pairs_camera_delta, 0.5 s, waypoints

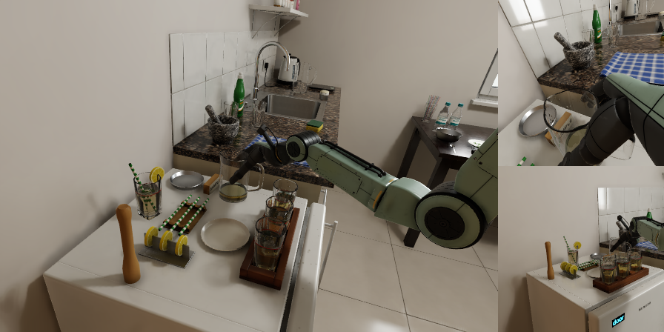R -38 10 916, -76 56 34, 9 -43 90, 115, tips 19 -11 148, 27 125 149, 5 124 150, -16 124 146. Camera 527, 9 -89 -45

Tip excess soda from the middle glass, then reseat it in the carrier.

position x=+81 y=-61 z=-47 rotation rx=+1.6 ry=-3.0 rz=-3.5 index index_x=+0 index_y=-1 index_z=+0 middle middle_x=+0 middle_y=+0 middle_z=+0 ring ring_x=+0 ring_y=+0 ring_z=+0
